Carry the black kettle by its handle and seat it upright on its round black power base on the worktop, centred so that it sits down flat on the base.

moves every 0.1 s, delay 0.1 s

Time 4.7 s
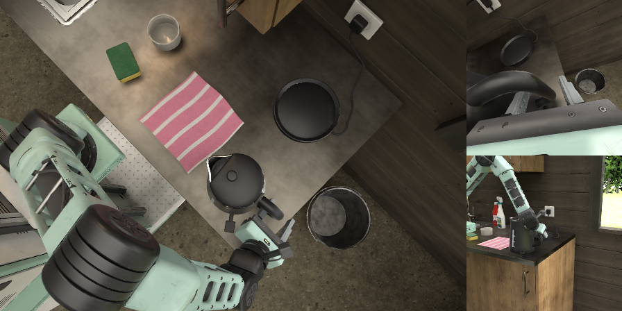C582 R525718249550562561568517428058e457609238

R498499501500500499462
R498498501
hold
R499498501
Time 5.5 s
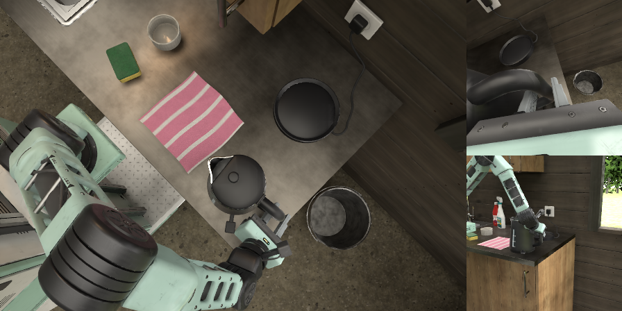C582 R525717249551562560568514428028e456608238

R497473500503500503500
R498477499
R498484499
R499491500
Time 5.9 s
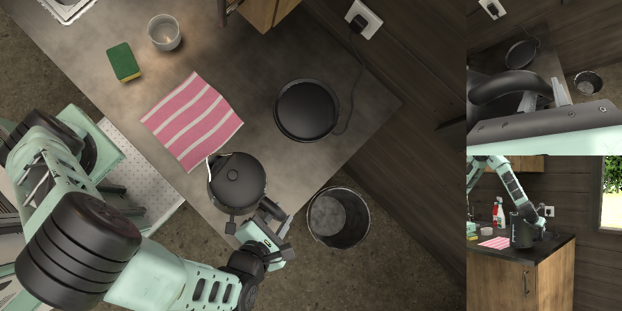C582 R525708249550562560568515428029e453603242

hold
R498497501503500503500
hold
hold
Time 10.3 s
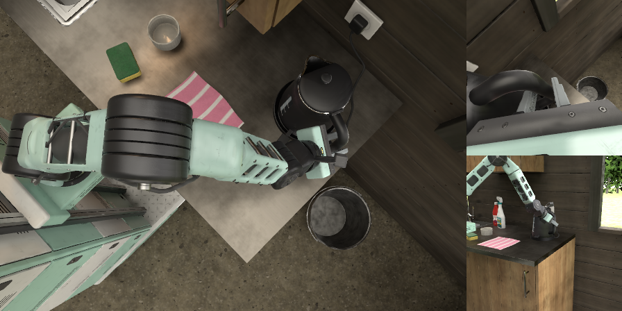C582 R563713289574560529522519404030e470608272

Re500501495
Re500501495
Re500501495
Re500501495
R498499501500499500528e500501495
Re500501495
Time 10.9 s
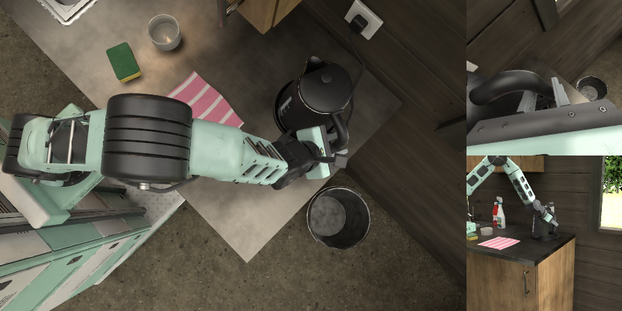C582 R562713289574560529522519404030e470607272

R498499501501500500500
hold
hold
R498500500
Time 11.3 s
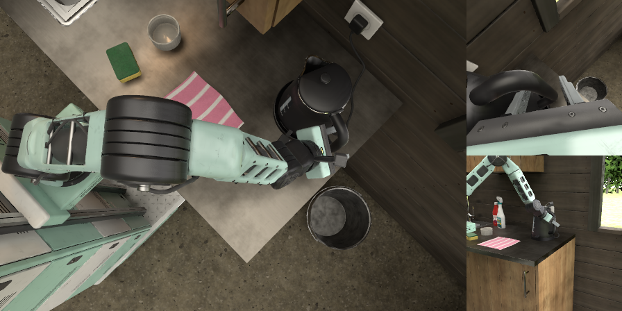C582 R563713289575560529523518404058e470608272

R495497499
R491493497
R482485493
R472476489e474477492
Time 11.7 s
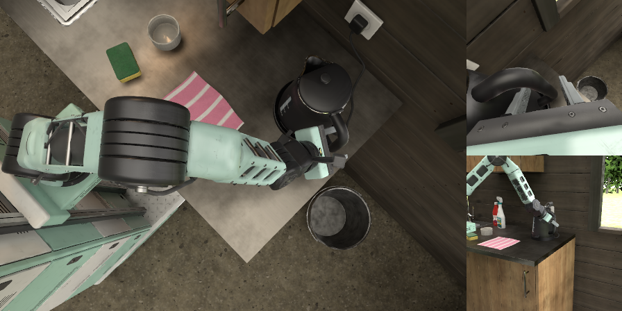C582 R561712289574560530523519404058e469607272

R464468485e463471490
R460462484e456468491
R463464486e456471495
R470468489e461477497
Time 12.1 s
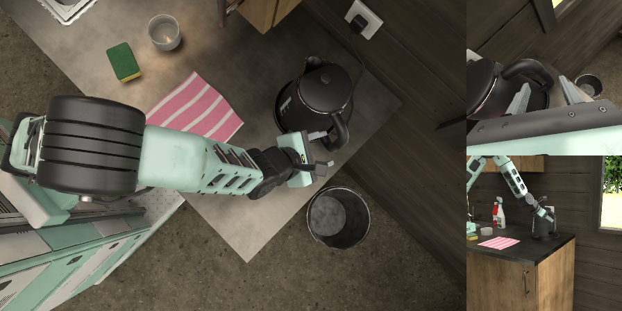C582 R548701283575560529523519404058e455596269

R480477493
R489486496
R495493498
hold
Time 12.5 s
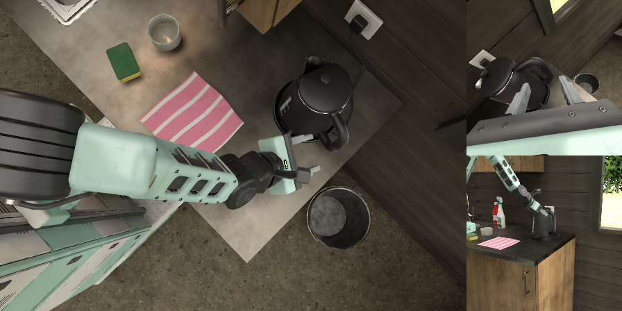C582 R539691280575560529523519404058e443589268

hold
hold
hold
hold
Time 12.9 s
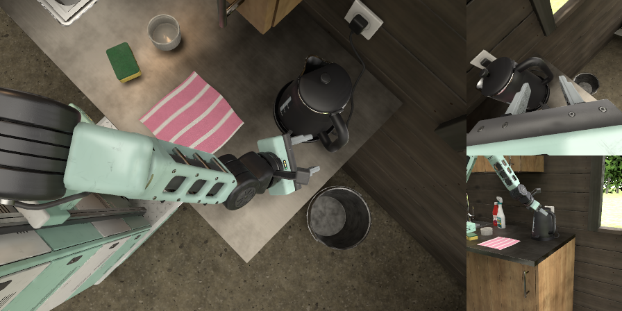C582 R539691280574560530523519404058e443589268

hold
hold
hold
hold
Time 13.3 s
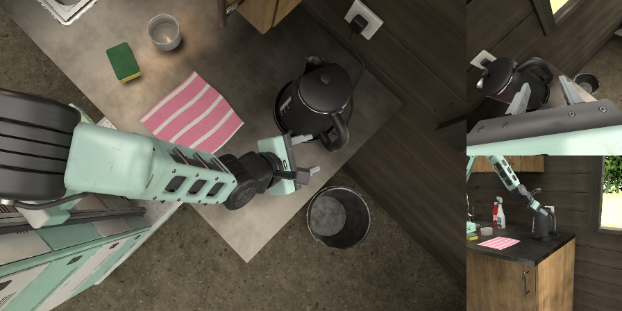C582 R539691280574560530523519404058e443589268

done
